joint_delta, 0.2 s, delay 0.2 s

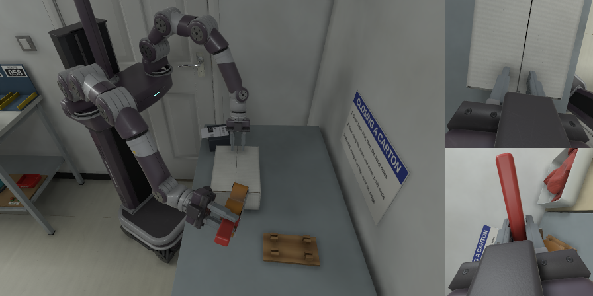R joints 12 70 13 68 -16 -61 64, 747 -278 256, 100 4 -3, 0 -55 -84, 26. L joints 3 42 38 74 60 27 -118, 526 122 123, 20 -38 -90, -87 -49 1, 33. Torso joints 802. Base. Camera 964 -606 868, -44 61 -66, 83 55 -4

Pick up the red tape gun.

R511732459278346358446490 L500502502498502500498501 B500500500
